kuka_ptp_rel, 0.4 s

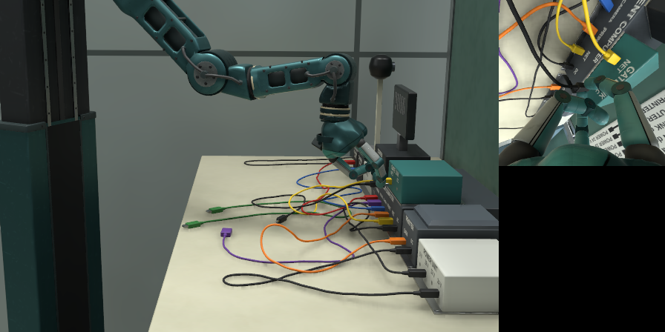R joints -10 38 63 -5 -103 -20, 653 115 115, 55 25 -80, 68 43 60, 20, tips 0 29 104, 11 7 150, -11 7 149. Torso joints 790. Base. Camera 1084 -1244 480, -46 86 -23, 88 47 1

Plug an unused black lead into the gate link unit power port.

PTP_REL {A1 -0.44, A2 2.62, A3 -6.63, A4 0.08, A5 3.96, A6 0.77}
GRIP(5.2)
